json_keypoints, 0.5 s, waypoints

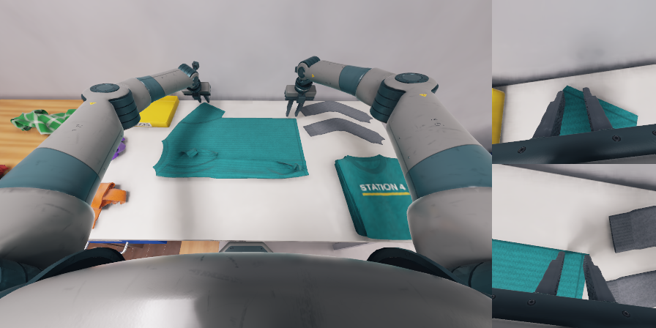R 821 -244 844, 17 0 -99, 0 -100 0, 36. L 931 238 846, 54 0 -84, -1 -100 0, 36. Base. Head 0 57. Camera 127 0 1436, 54 0 -84, 0 -100 0
{"right": {"points": [800.5, -243.6, 961.9, 820.9, -215.5, 843.7, 820.7, -271.7, 843.7]}, "left": {"points": [865.9, 238.3, 946.4, 931.1, 210.2, 845.7, 931.5, 265.8, 845.8]}, "base": [0.0, 0.0, 0.000], "head": [0.001, 1.000]}

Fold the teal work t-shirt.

{"right": {"points": [801.4, -245.0, 934.5, 821.8, -216.9, 816.2, 821.6, -273.1, 816.2]}, "left": {"points": [869.7, 238.9, 918.7, 934.9, 211.3, 817.9, 934.9, 266.9, 818.0]}, "base": [-0.1, 0.3, 0.001], "head": [-0.001, 0.999]}
